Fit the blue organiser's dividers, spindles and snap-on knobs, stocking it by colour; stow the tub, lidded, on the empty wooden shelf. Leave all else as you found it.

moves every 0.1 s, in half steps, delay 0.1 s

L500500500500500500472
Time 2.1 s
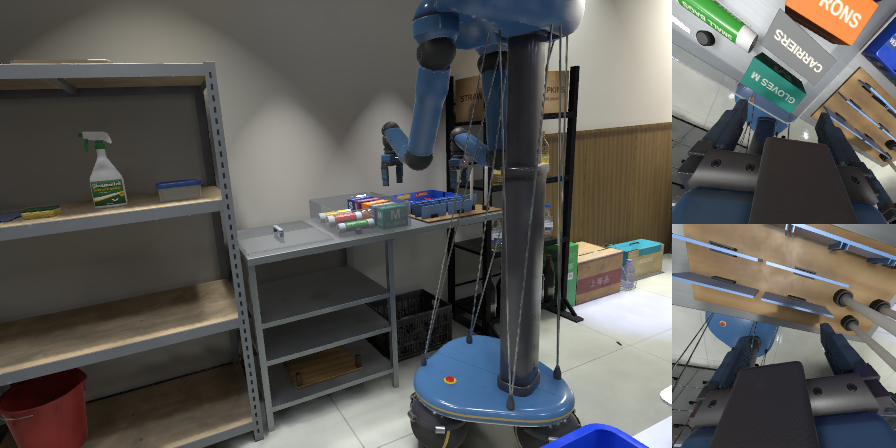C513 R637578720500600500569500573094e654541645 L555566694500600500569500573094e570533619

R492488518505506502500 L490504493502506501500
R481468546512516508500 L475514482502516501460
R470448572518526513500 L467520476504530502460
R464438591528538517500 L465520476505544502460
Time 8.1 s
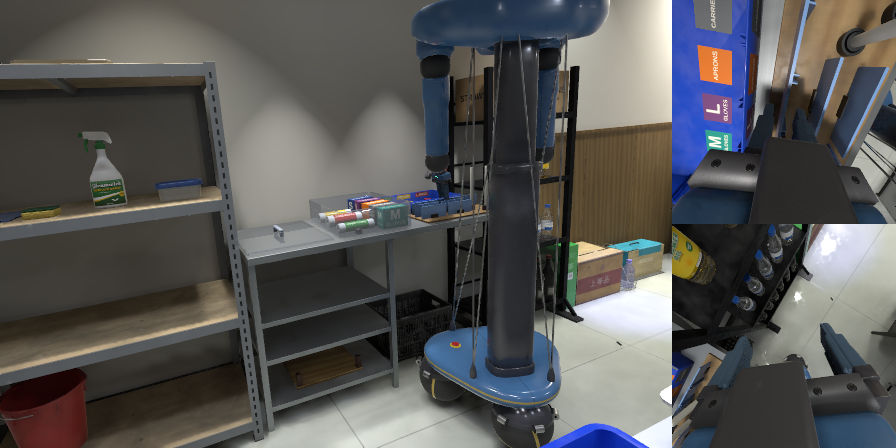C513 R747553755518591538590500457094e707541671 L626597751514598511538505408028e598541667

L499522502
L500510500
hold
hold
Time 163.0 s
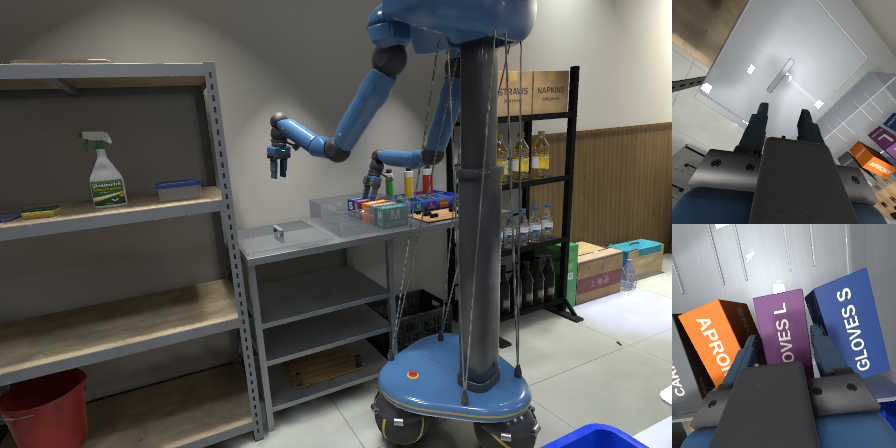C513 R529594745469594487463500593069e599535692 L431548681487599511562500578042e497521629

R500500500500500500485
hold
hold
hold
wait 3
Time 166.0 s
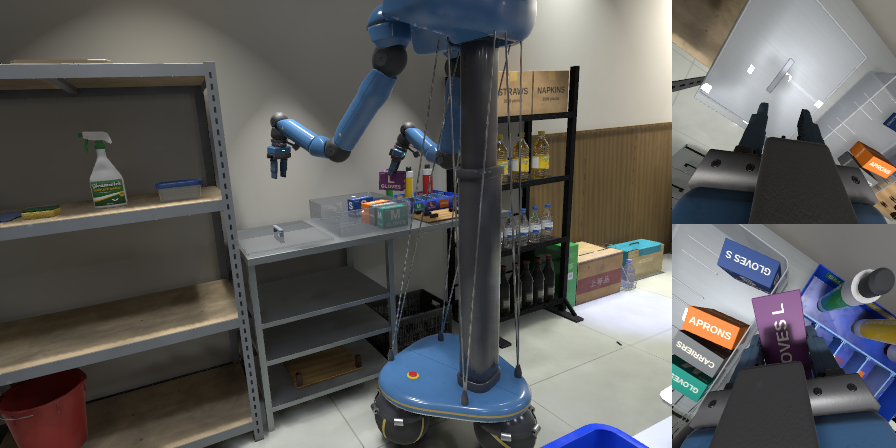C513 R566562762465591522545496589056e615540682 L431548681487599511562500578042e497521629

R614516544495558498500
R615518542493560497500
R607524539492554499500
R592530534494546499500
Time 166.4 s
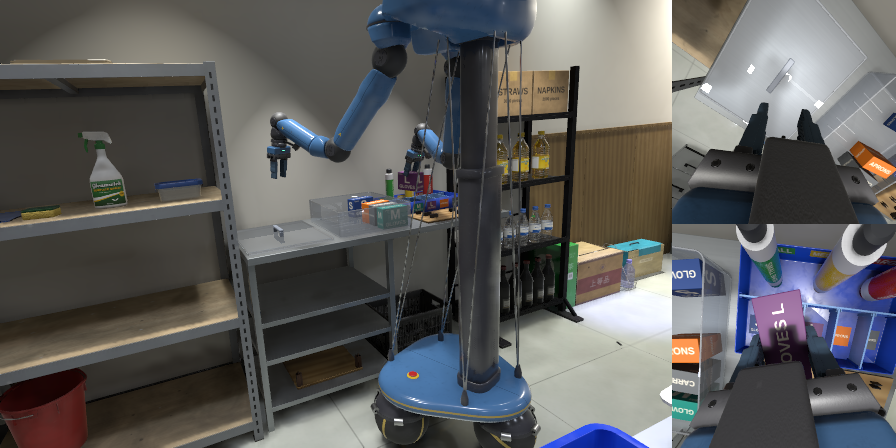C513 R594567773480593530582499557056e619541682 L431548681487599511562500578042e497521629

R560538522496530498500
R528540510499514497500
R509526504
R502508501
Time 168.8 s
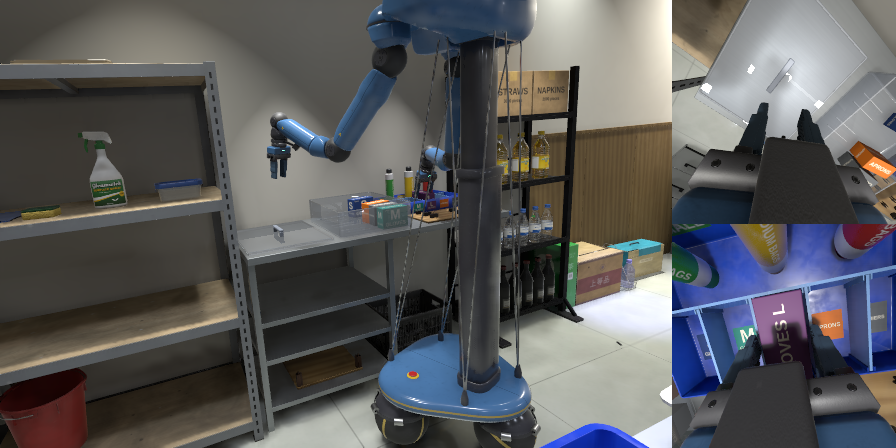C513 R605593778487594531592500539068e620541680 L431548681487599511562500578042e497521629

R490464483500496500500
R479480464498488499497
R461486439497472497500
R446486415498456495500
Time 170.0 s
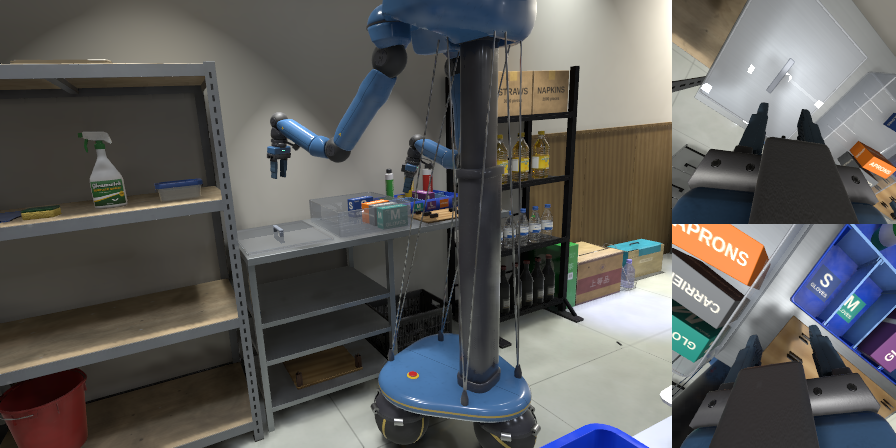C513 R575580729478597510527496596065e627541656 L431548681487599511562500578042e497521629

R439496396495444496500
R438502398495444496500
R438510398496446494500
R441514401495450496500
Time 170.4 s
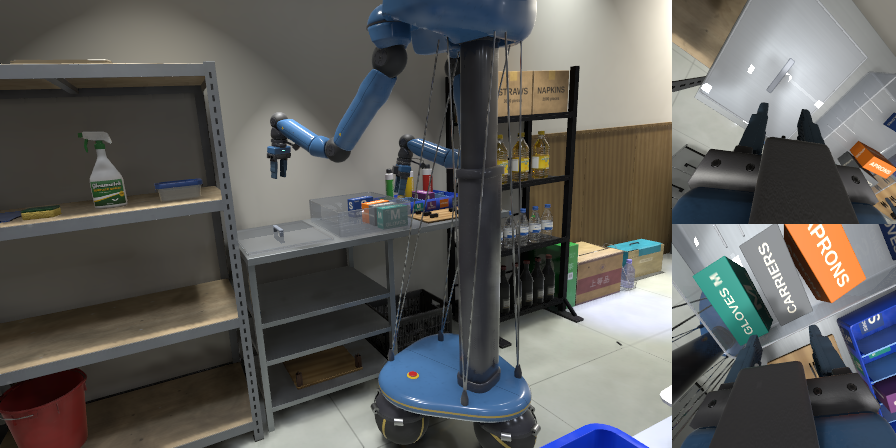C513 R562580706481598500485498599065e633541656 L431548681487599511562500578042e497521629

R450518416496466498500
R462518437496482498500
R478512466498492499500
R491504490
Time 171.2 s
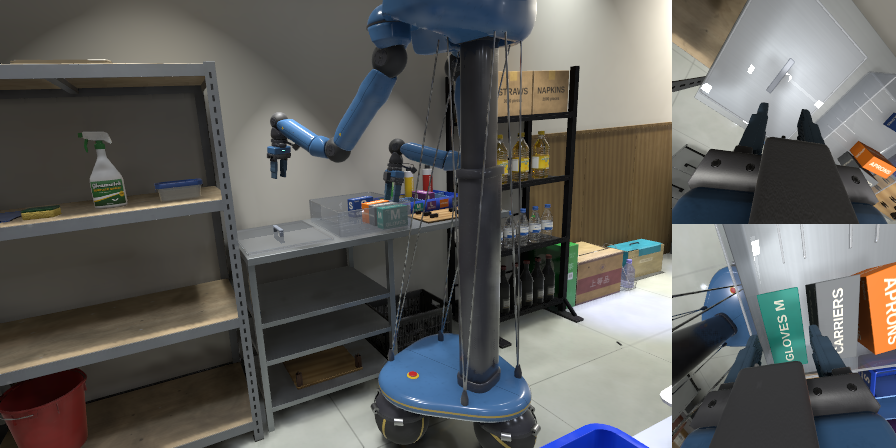C513 R552584690484598494463500593065e633541661 L431548681487599511562500578042e497521629

R500530500
R500522500
R499514502
R498510505
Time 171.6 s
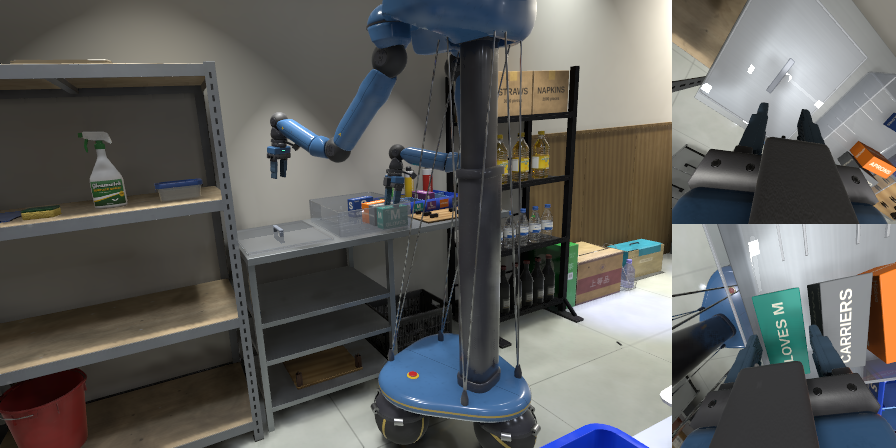C513 R552590690484599494463500593065e634541661 L431548681487599511562500578042e497521629

R498508505
R499512502
R501514498
R501512498
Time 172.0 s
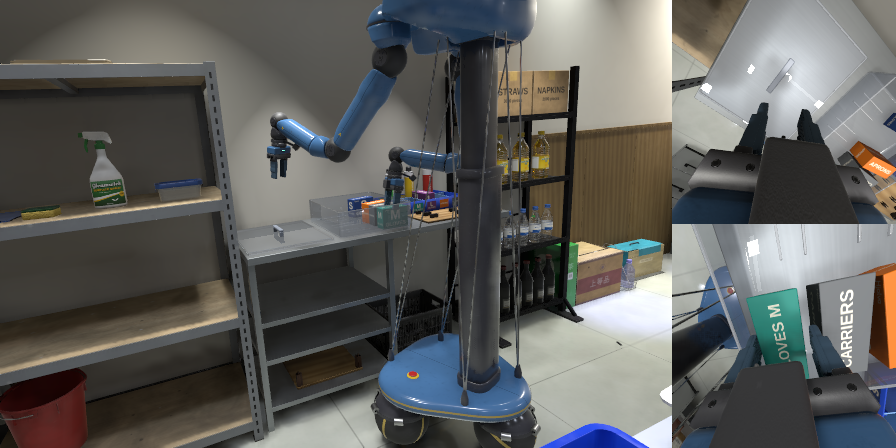C513 R551593690484599494463500593065e633541661 L431548681487599511562500578042e497521629

R500508500
hold
hold
R500498500500500500487
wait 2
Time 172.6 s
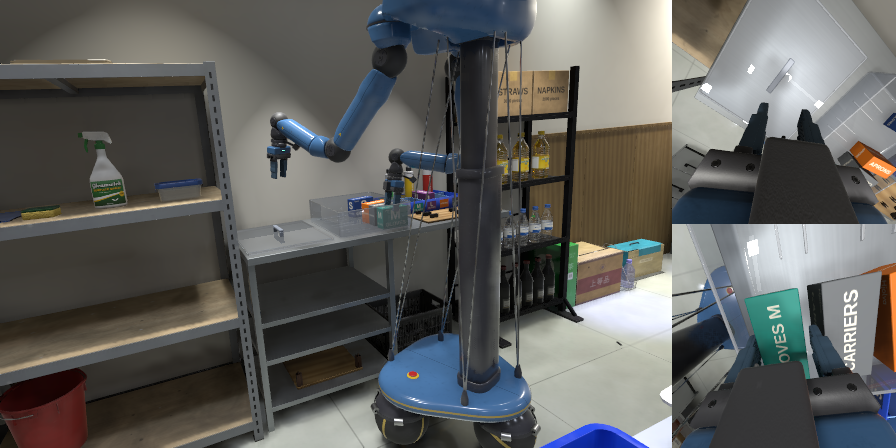C513 R551594690484599494463500593065e634541661 L431548681487599511562500578042e497521629

hold
hold
hold
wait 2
R502476501
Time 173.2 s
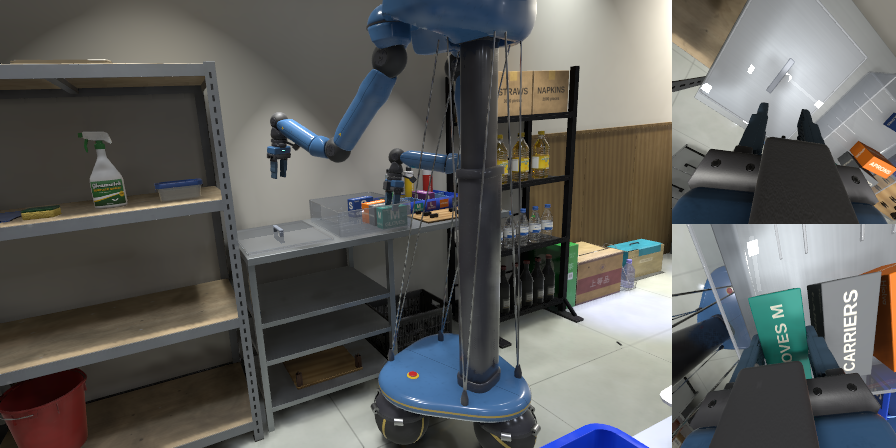C513 R551594690484598494463500593056e634541661 L431548681487599511562500578042e497521629

R500450500
R497430497499500502500
R496416494500500504500
R496402498504504511500
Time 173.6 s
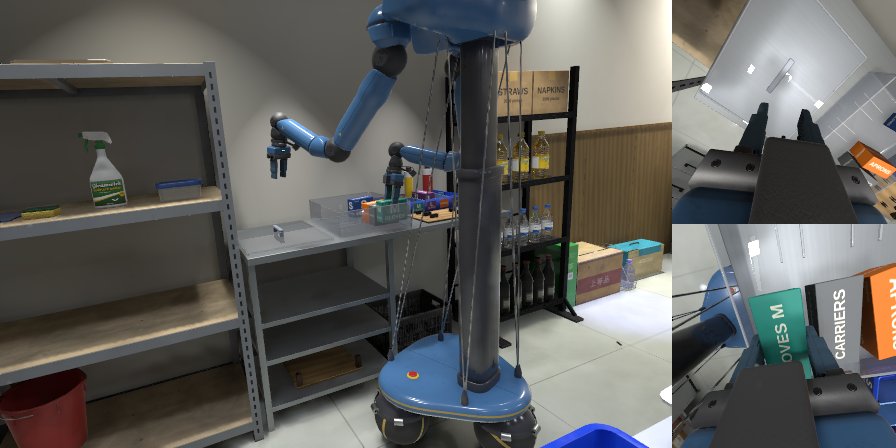C513 R551582690483598494463500593056e632541662 L431548681487599511562500578042e497521629

R499396508504510515500
R509412530505524518500
R519434555505538518500
R530460579504552515500
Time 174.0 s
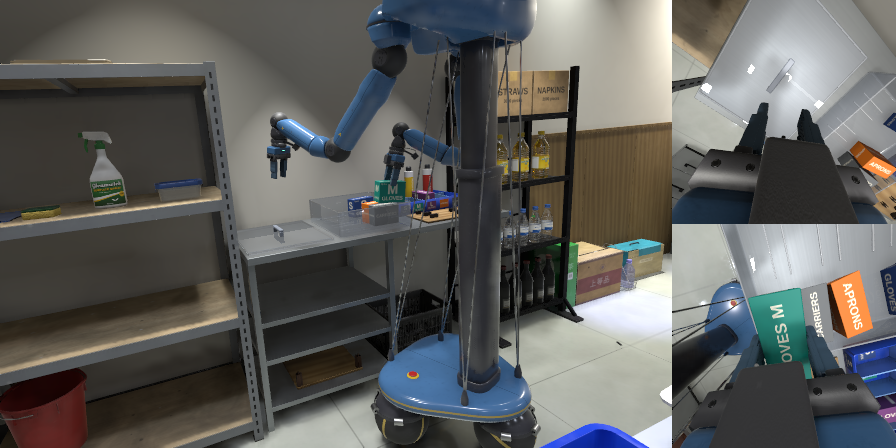C513 R552564693473596499473493596056e632541661 L431548681487599511562500578042e497521629

R540480597503560512500
R548496609503560508500
R551506612501560503500
R551512612498560499500
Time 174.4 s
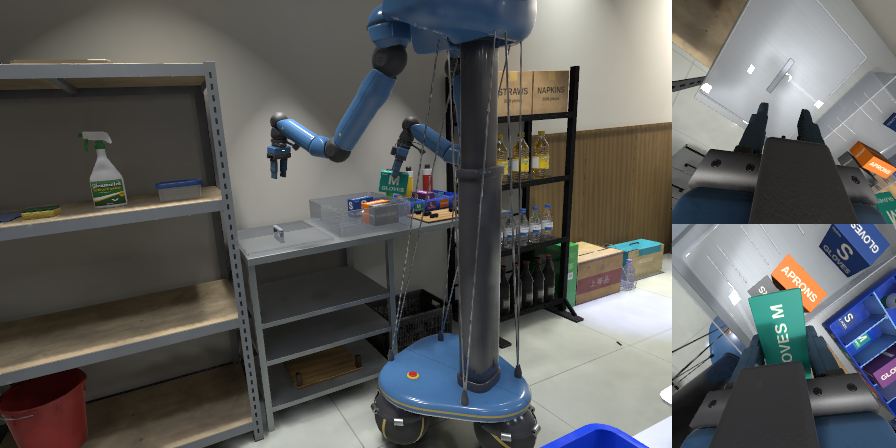C513 R560558713466593514515491598056e632541657 L431548681487599511562500578042e497521629

R553518611495558498500
R556522610489556495500
R555522608485556493500
R555524608485558493500
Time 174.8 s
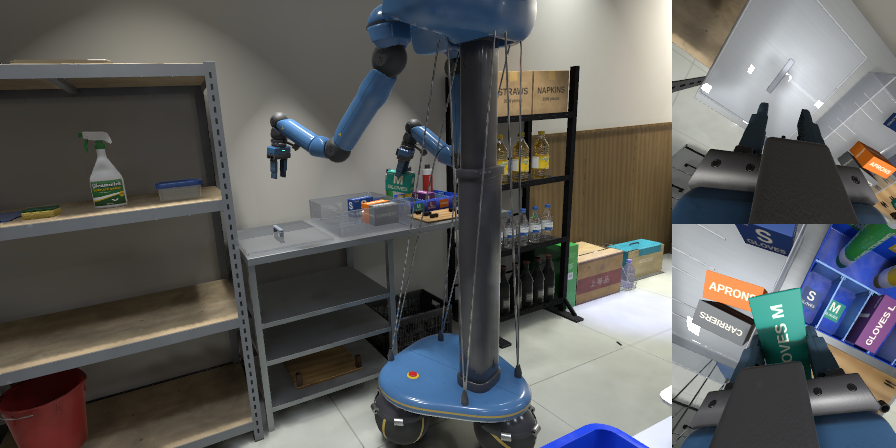C513 R573562740477595522560496580056e621542668 L431548681487599511562500578042e497521629

R554526605484558493500
R552530600485554493500
R546536588489546495500
R530542560494530495500
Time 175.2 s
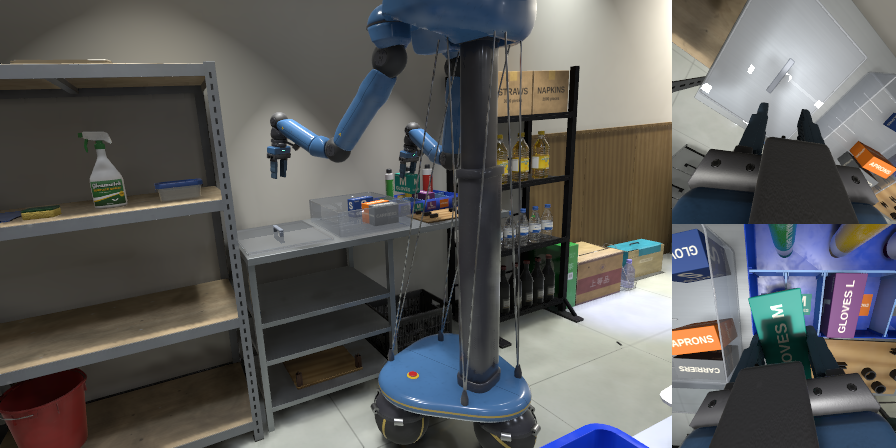C513 R583567760489598518585500553056e616541681 L431548681487599511562500578042e497521629

R515542531497514497500
R506526511
hold
hold
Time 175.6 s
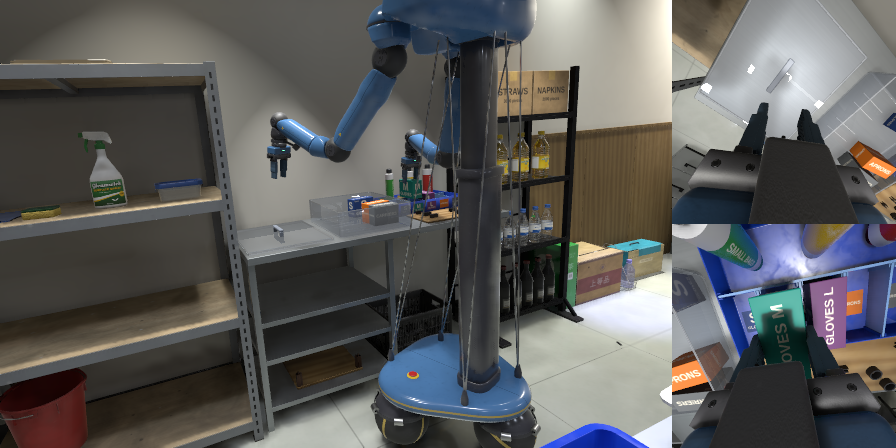C513 R587576769493599516592500540056e615539687 L431548681487599511562500578042e497521629

hold
R498524499
R497552501
R497568501
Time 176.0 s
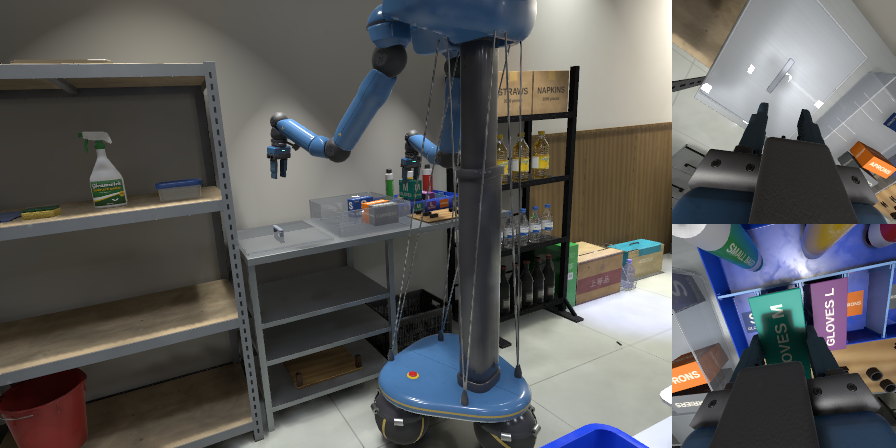C513 R587579769494599516592500540056e615540686 L431548681487599511562500578042e497521629

R500572500
R501556498
R501532498500502500513
R501512498
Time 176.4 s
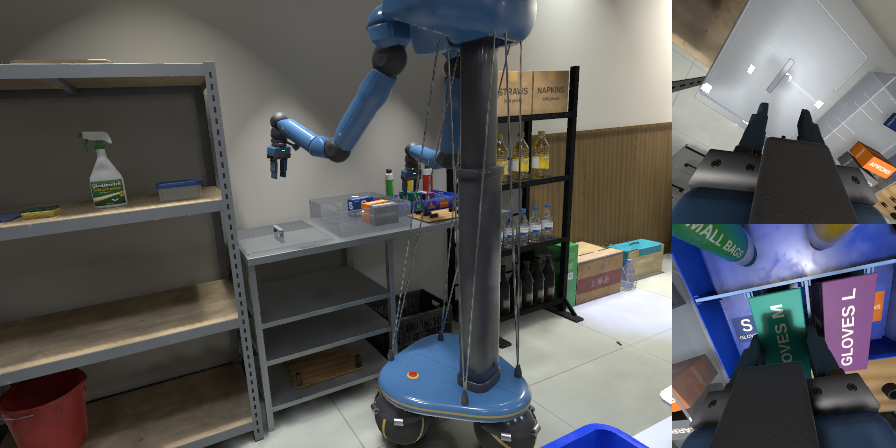C513 R587593769494599516592500540056e616540684 L431548681487599511562500578042e497521629

R500502500
hold
hold
hold
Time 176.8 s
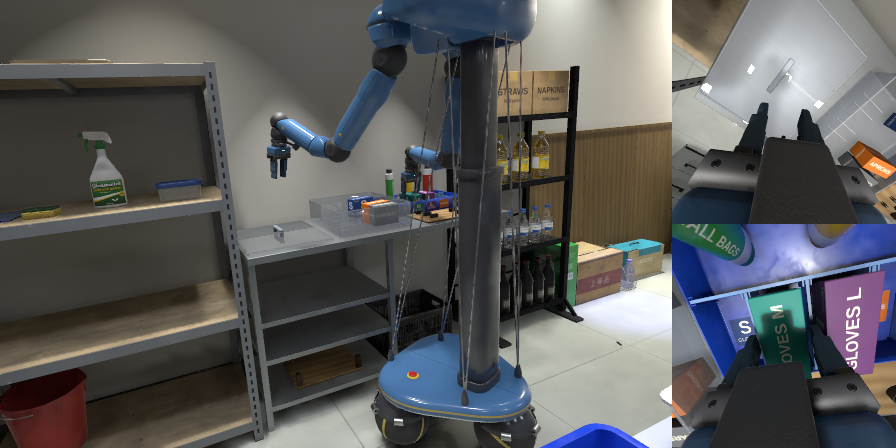C513 R587594769494599516592500539069e616540684 L431548681487599511562500578042e497521629

R500476500
R498452499500498500500
R486450498500488500497
R469460497500476500500
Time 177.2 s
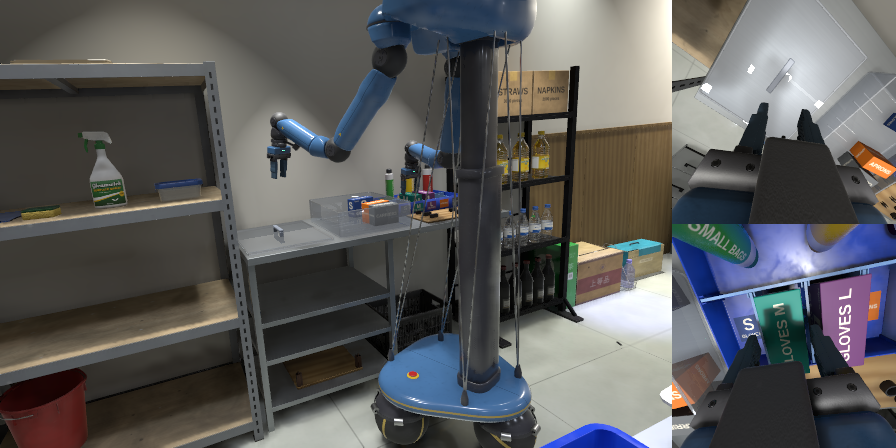C513 R586588769493599516591500541069e615540685 L431548681487599511562500578042e497521629

R453470497500462500500
R443476496499448502500
R434482495499442502497
R431486493500442500500
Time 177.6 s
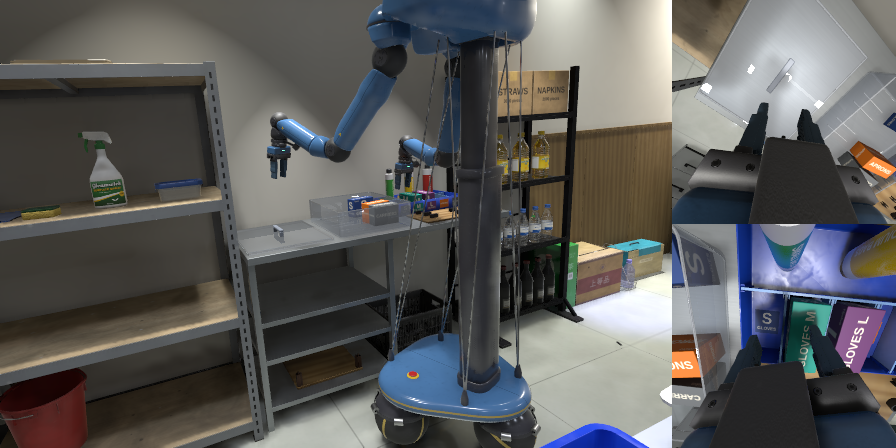C513 R573581768488599512569500572063e612539689 L431548681487599511562500578042e497521629

R427490492500442500500
R426492493500442500500
R424494494499442502500
R422496494499442502500
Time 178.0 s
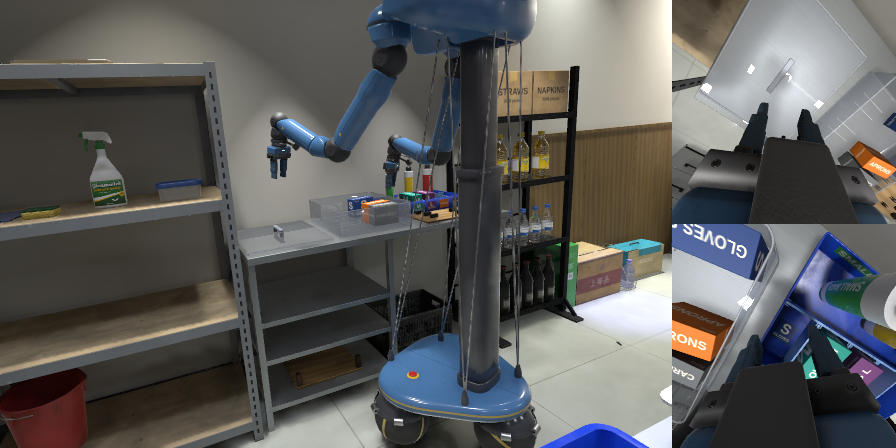C513 R559579767484599506536500593063e607537693 L431548681487599511562500578042e497521629

R424500493500442500500
R424502493500442500500
R424504493500442500500
R426506493500442500500
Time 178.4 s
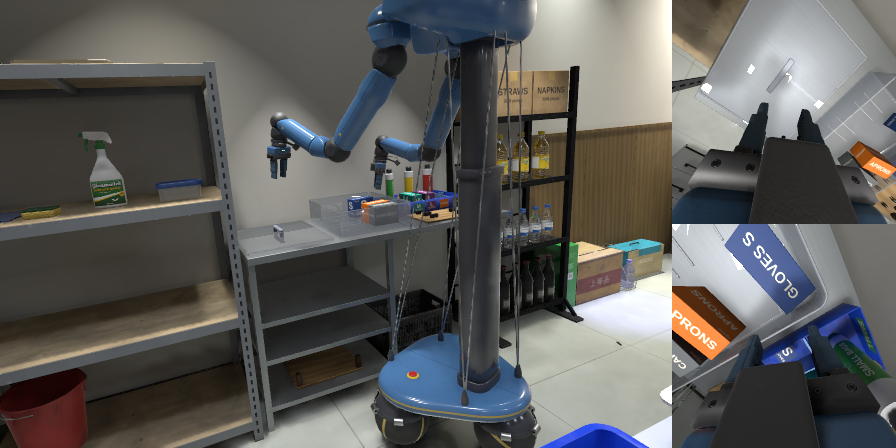C513 R542580765483599498492500600063e598532700 L431548681487599511562500578042e497521629

R429508492499444502500
R429510492501446503500
R433514494502458501500
R443514494500474500500
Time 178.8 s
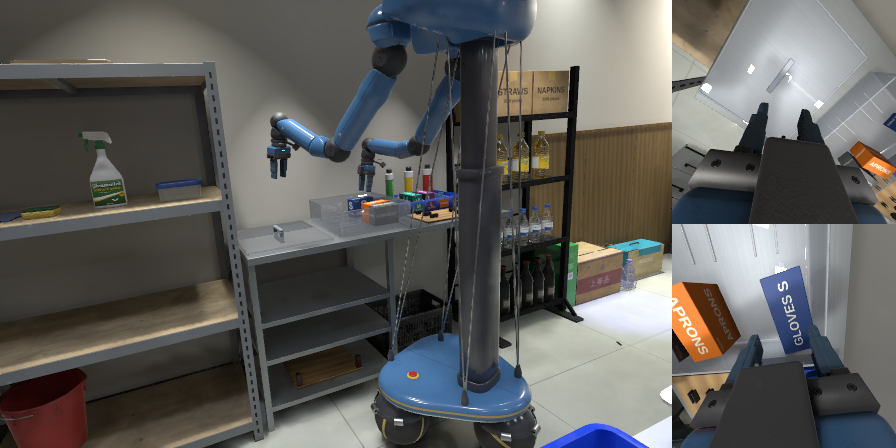C513 R526582763485599492452500588063e588525707 L431548681487599511562500578042e497521629

R469508497
hold
R502498501
hold
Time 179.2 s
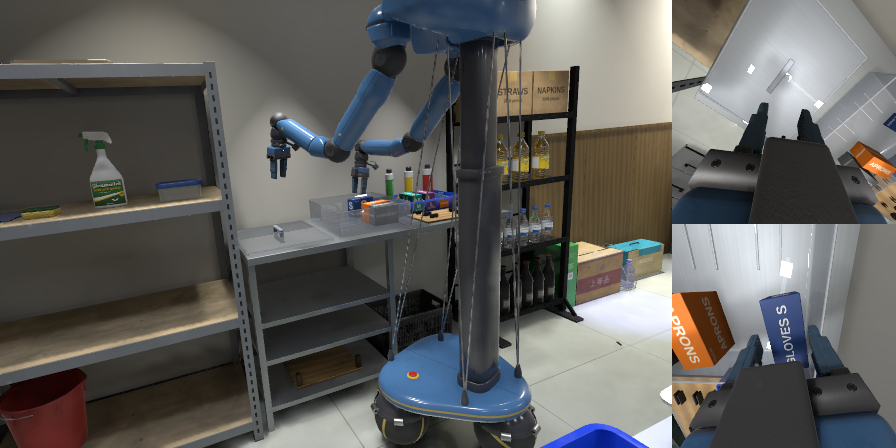C513 R520584763486599490446501584063e582521710 L431548681487599511562500578042e497521629

hold
hold
R502516501500498500500
R504532502
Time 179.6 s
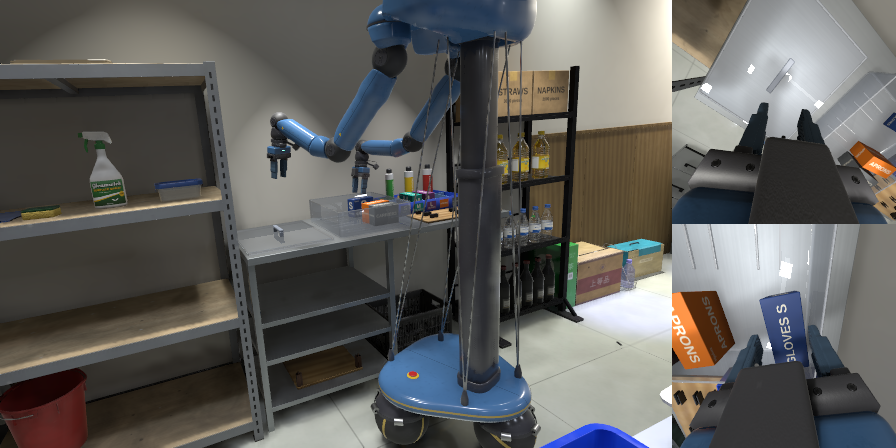C513 R520584763486598490446500584063e582521710 L431548681487599511562500578042e497521629

R504532502
R504522502
R503512497
R505508494
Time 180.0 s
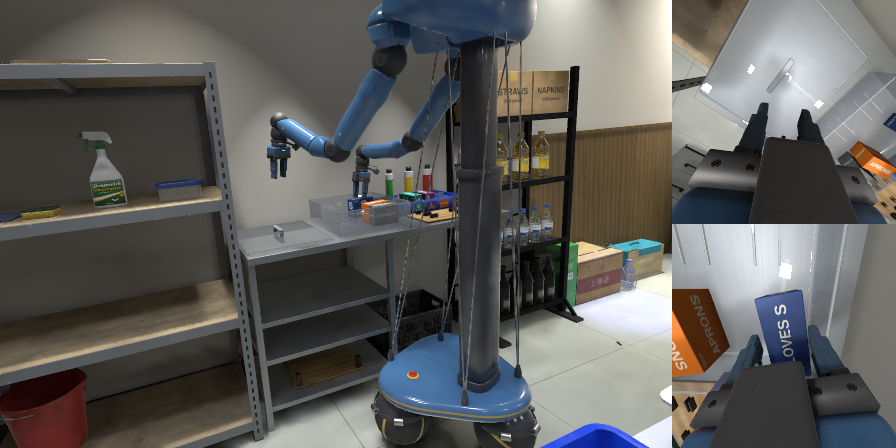C513 R521590763486598490445501583063e582520710 L431548681487599511562500578042e497521629

R503510493
R502512496
R501514498
R502514501
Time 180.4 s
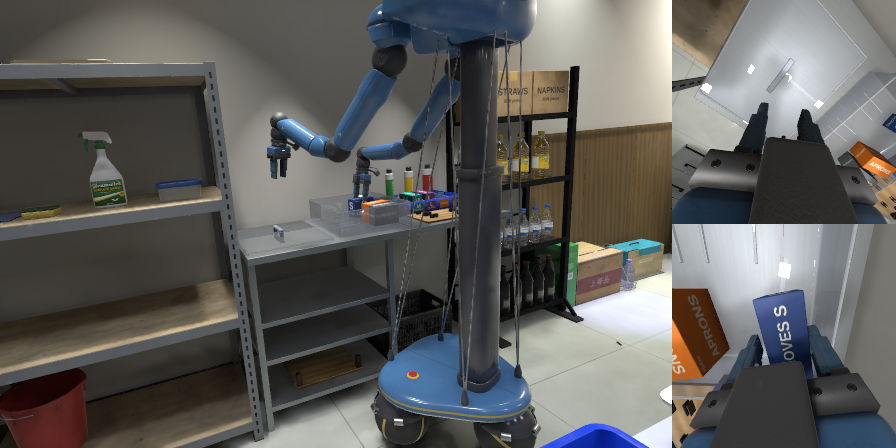C513 R521593762486598490445500584063e583521710 L431548681487599511562500578042e497521629

hold
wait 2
R501500498500500500490
hold
R500500500
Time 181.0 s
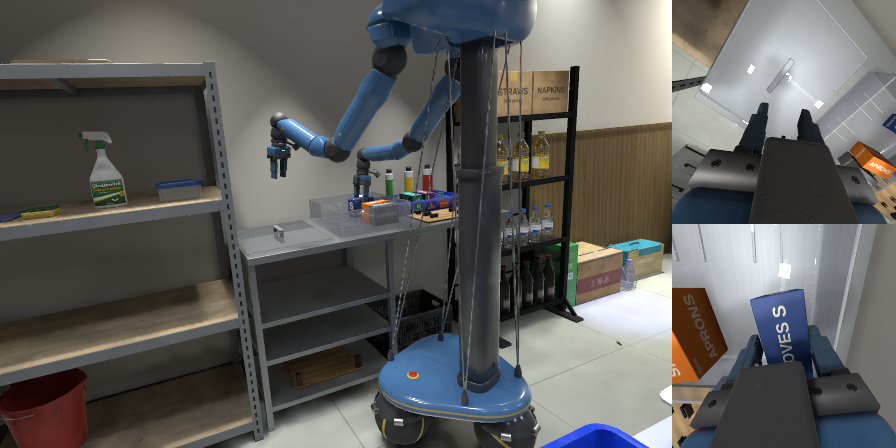C513 R521594763486598490445500584063e582521710 L431548681487599511562500578042e497521629

hold
hold
hold
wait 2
R500476500
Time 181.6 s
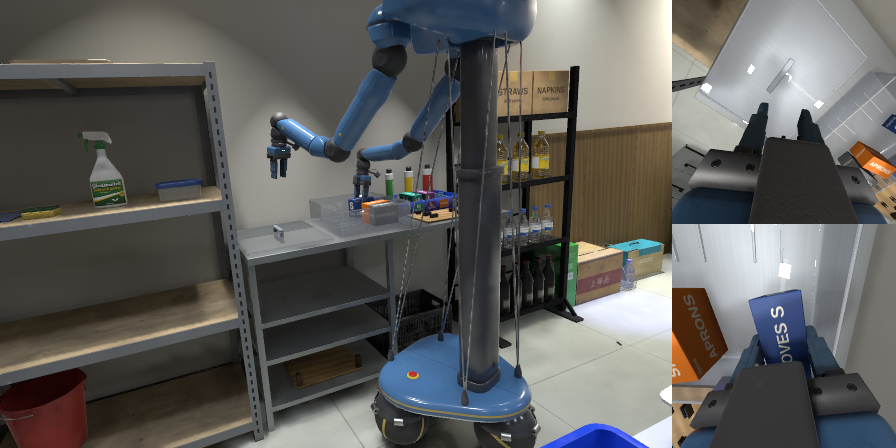C513 R521594763486598490445500584056e582521710 L431548681487599511562500578042e497521629

R500454500
R500444500
R501440498
R501440498
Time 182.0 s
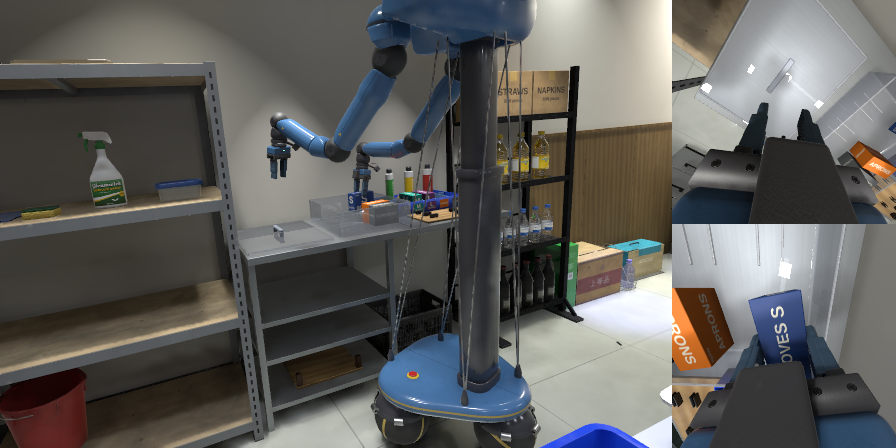C513 R521585763486598490445500584056e583522709 L431548681487599511562500578042e497521629

R500442500
R500442500
R501442498500502500500
R506444487501510503500
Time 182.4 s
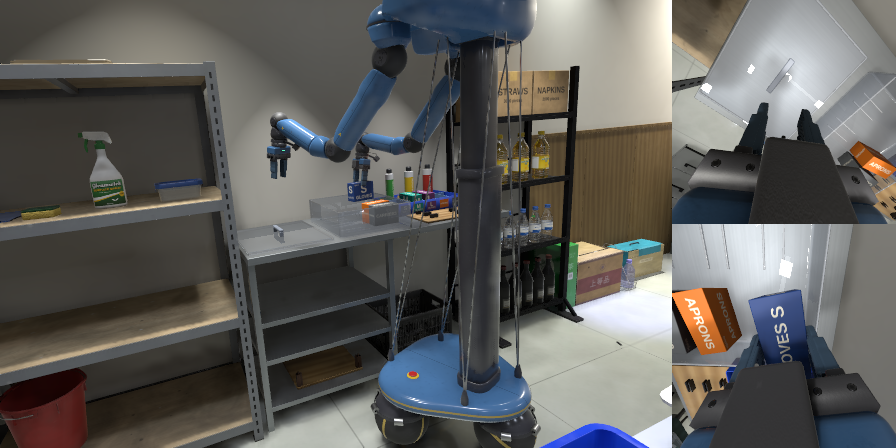C513 R521572762486598490445500584056e583522709 L431548681487599511562500578042e497521629

R515448476503520503500
R525456468504538506500
R533462466505552509500
R540468474504558511500
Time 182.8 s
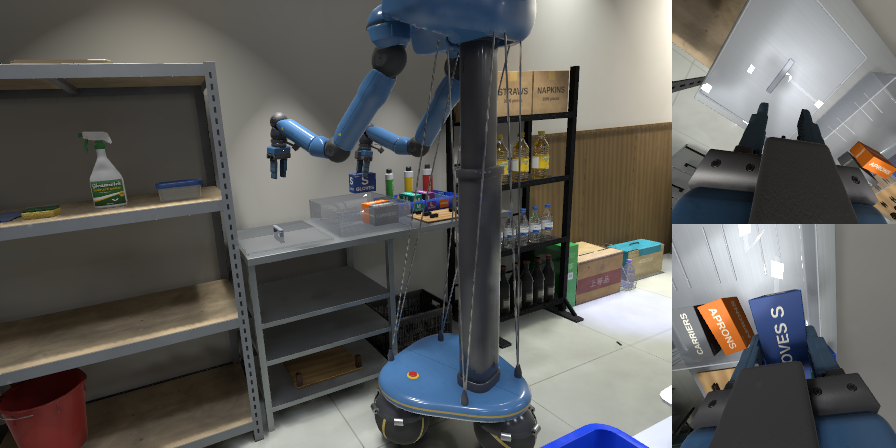C513 R525561757480598497465496594056e587526704 L431548681487599511562500578042e497521629

R544474485504560511500
R550482496502560510500
R555490505500560509500
R559498515499560506500
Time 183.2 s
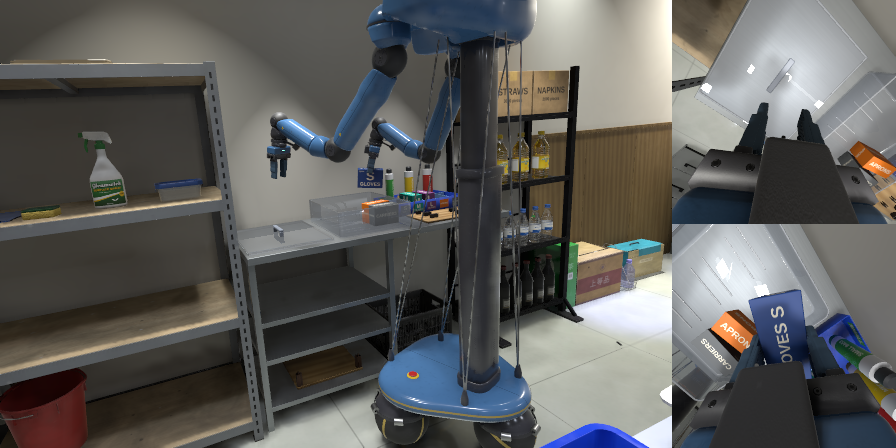C513 R536556755474596510511492599056e597534695 L431548681487599511562500578042e497521629

R564506520497560503500
R565514520493560501500
R565520520491560500500
R564528518490560498500
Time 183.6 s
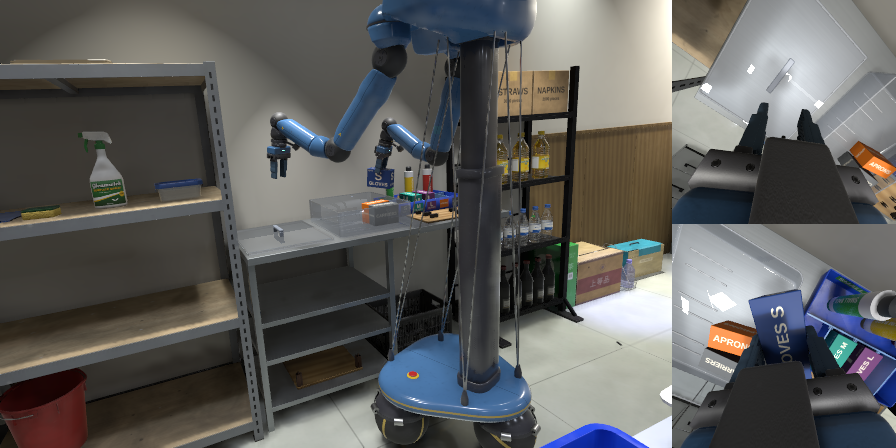C513 R550558759479596518554497584056e604537691 L431548681487599511562500578042e497521629

R564534513489560495500
R562542508489558495500
R557548504491552496500
R542552499493536497500
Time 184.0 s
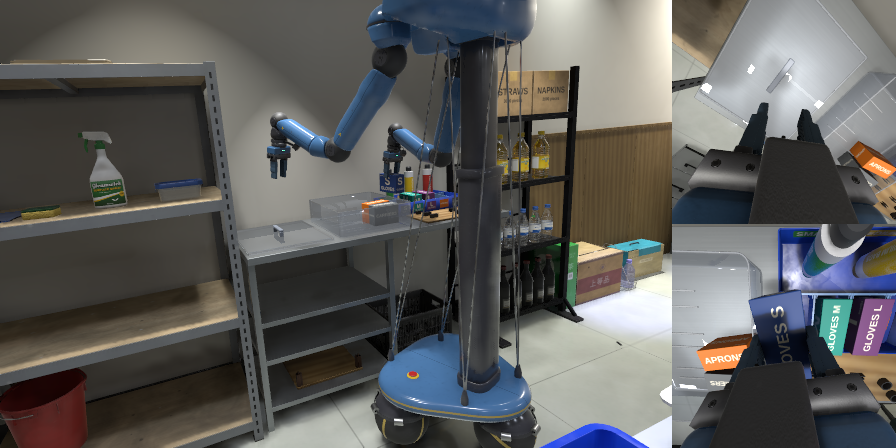C513 R564567762489598517585500552056e608538688 L431548681487599511562500578042e497521629

R527550499496518498500
R513532499499508497500
hold
hold
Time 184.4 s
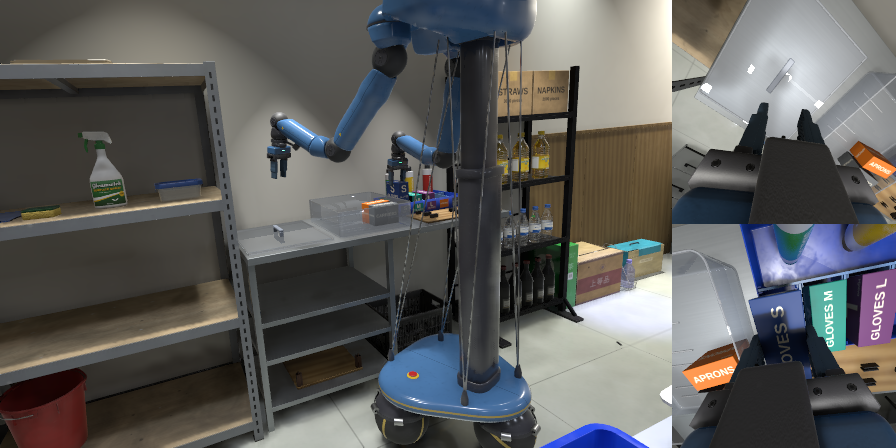C513 R569576762494599516592500540056e611539686 L431548681487599511562500578042e497521629

hold
R498524499
R498550499
R500566500
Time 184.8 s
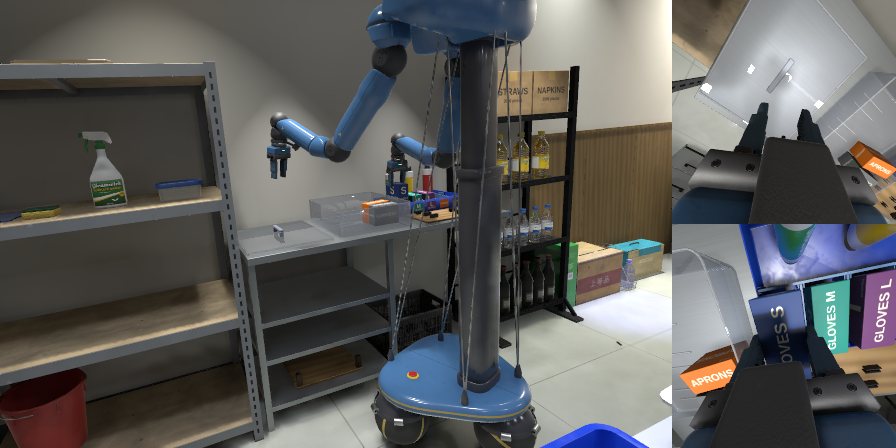C513 R568580762494599515592500540056e611539685 L431548681487599511562500578042e497521629

R500570500
R501556498
R501534498502500501513
R501514498
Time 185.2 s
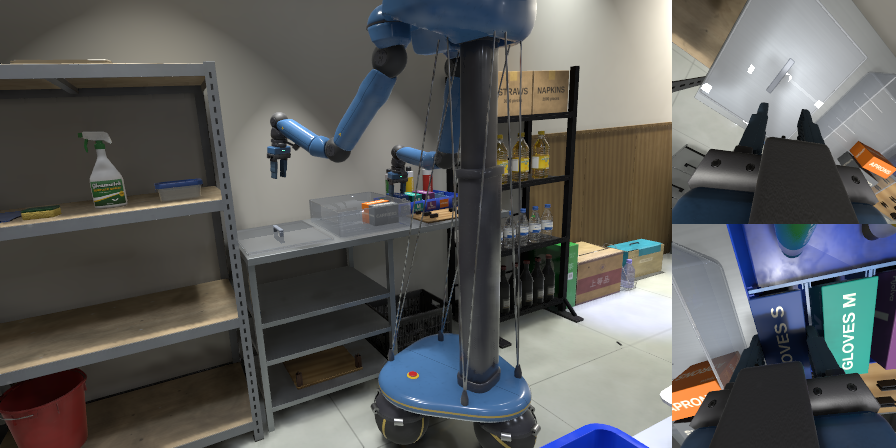C513 R568593762494599516592500540056e612540683 L431548681487599511562500578042e497521629

hold
hold
R500500500
hold
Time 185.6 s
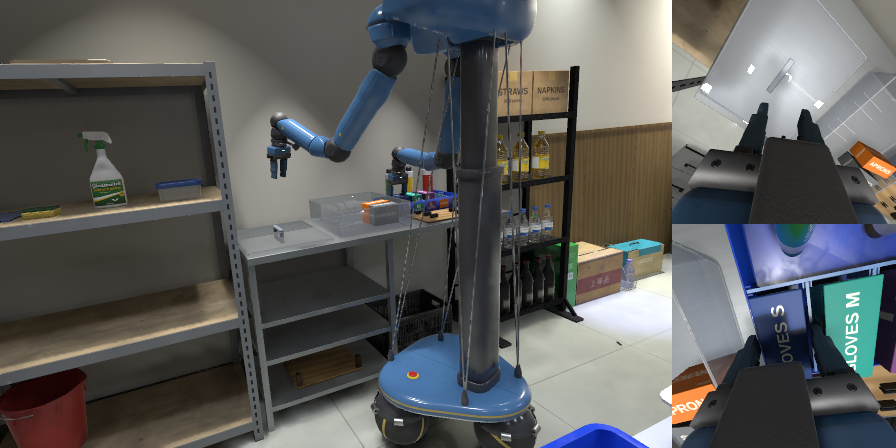C513 R568594762493598516592500540069e612540683 L431548681487599511562500578042e497521629

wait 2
R500470500
R499442497499496502497
R491436485500486504500
R486444472502472505500
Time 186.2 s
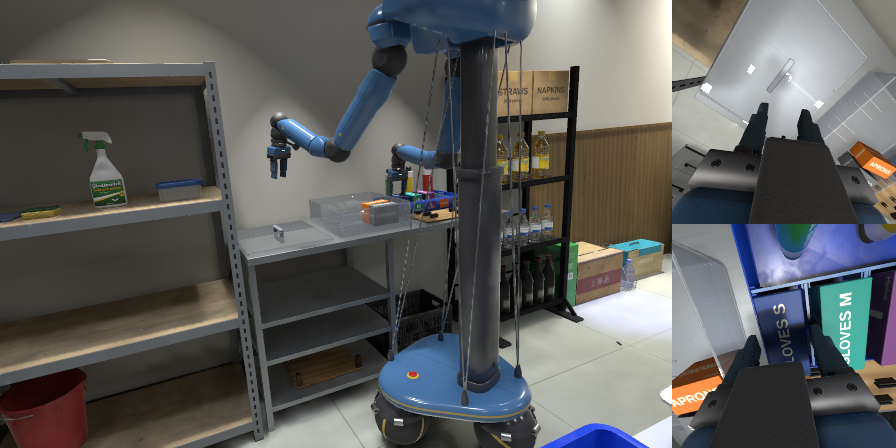C513 R568588762492598516591500541069e612540683 L431548681487599511562500578042e497521629

R479456458505458509500
R475468447505448513500
R472478439505444513500
R470484434505442513500
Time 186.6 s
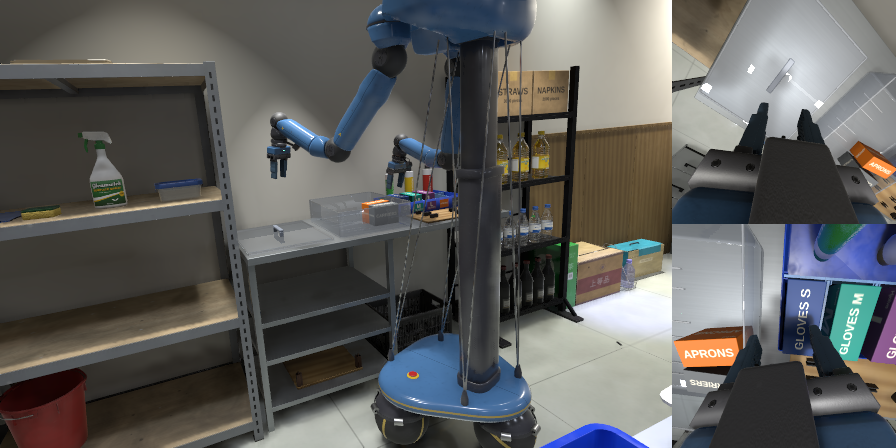C513 R564578753481597515575504566066e615541678 L431548681487599511562500578042e497521629

R469492432505442513497
R467496431505444513500
R467500431505444513500
R470504430504442515500
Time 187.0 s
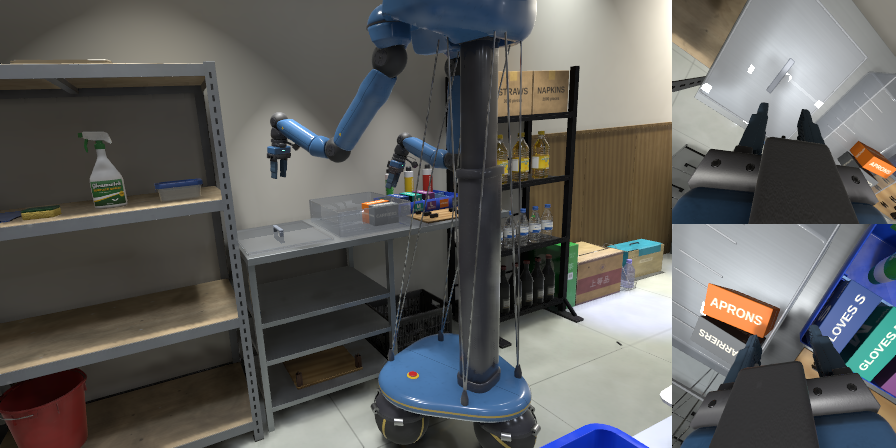C513 R557576738467594508539507592066e619542669 L431548681487599511562500578042e497521629

R470510430504442515500
R472512431505442513500
R474514431505444513500
R475518434503448512500
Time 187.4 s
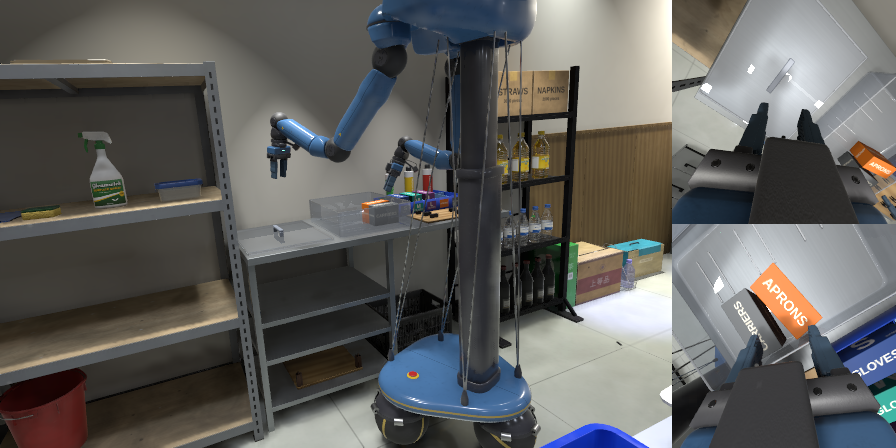C513 R551577722457590494495504600063e623542664 L431548681487599511562500578042e497521629

R477520439502460510500
R482520448502474505500
R489512471501486503500
hold
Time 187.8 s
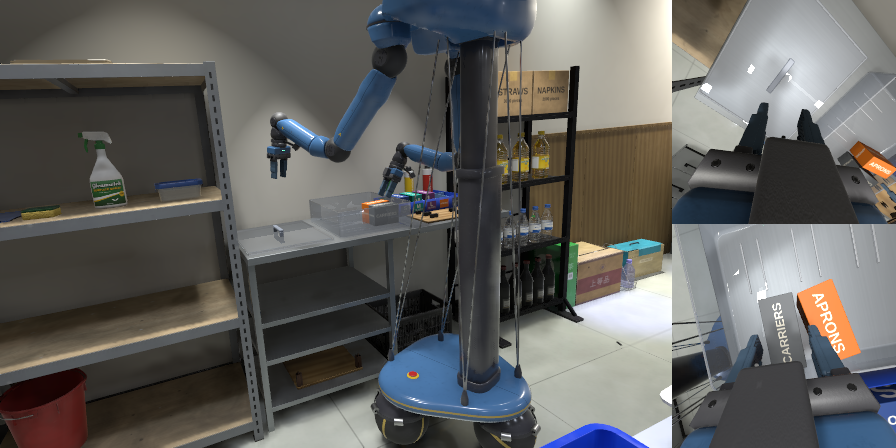C513 R546582709454587482465501594063e626542661 L431548681487599511562500578042e497521629

R500500500
hold
R500504500
R502518501
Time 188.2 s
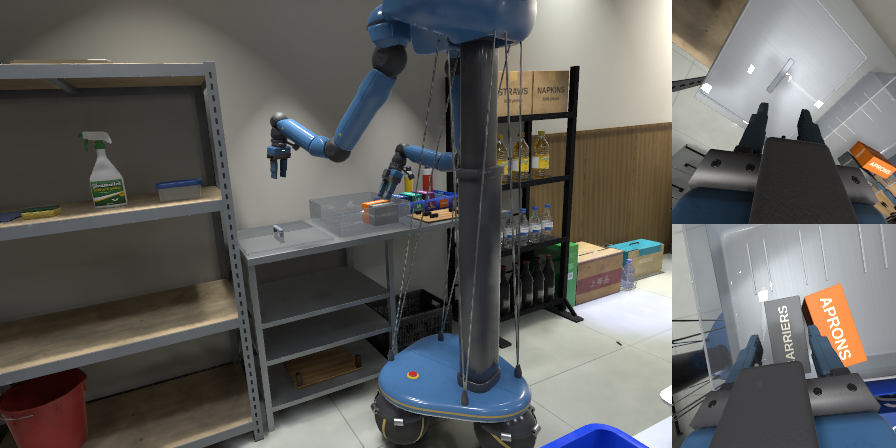C513 R545583708454587481463500593063e626542661 L431548681487599511562500578042e497521629

R501534503
R501536503
R501530503
R502526501
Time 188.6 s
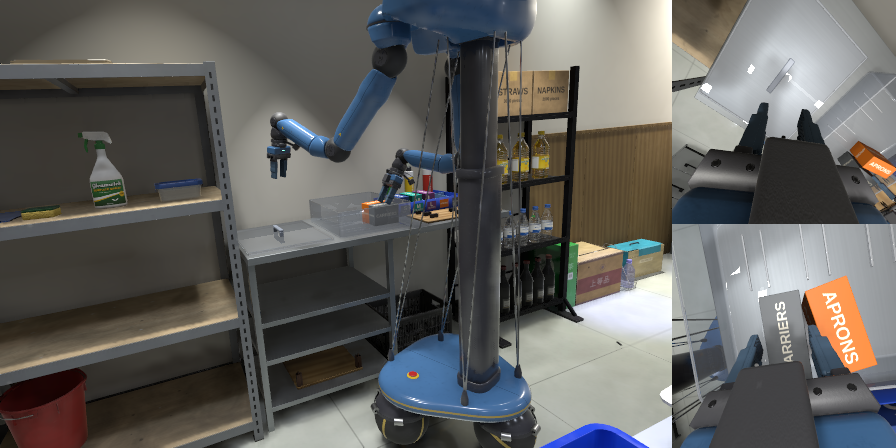C513 R545590709454587481463501593063e626542661 L431548681487599511562500578042e497521629

R501520498
R501510498
hold
R500500500
